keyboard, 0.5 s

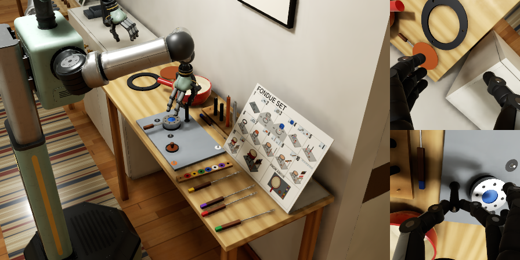R -44 1034 1616, 0 100 0, -74 0 -67, 11, tips 0 -16 145, 23 78 145, 0 12 146, -23 81 144. L -353 932 2077, 32 94 -9, -85 33 41, 88, tips 0 54 145, 23 -52 147, 0 -52 147, -23 -52 147. Base. Camera 1135, 0 59 81, 100 1 0

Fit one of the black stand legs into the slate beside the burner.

R> w1 e62 x11 middle 0 2 0
